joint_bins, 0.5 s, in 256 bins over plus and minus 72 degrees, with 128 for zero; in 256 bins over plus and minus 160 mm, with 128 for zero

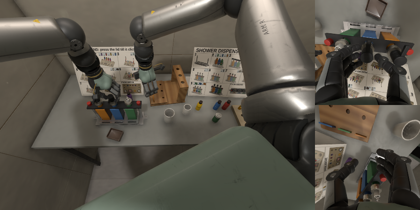R joints 114 29 -124 99 -65 18 -27, 550 -179 167, -1 0 -100, -100 -8 1, 45, tips 0 -32 145, 23 30 146, 0 30 146, -23 30 147. L joints 111 12 -114 90 -65 21 56, 555 8 200, 2 -9 -100, 40 91 -7, 36, tips 0 26 145, 23 -25 146, 0 -27 146, -23 -18 145. Torso joints 751. Base. Head -26 55. Camera 121 -32 666, 51 -25 -82, -43 -90 0

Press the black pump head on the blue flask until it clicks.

128 128 128 128 128 128 128 89 128 128 128 128 128 128 128 128 128 128 128 128 129 128 129 128 127 129 128 66 128 123 129 128 132 128 128 133 128 128 129 129 128 128 128 128 128 128
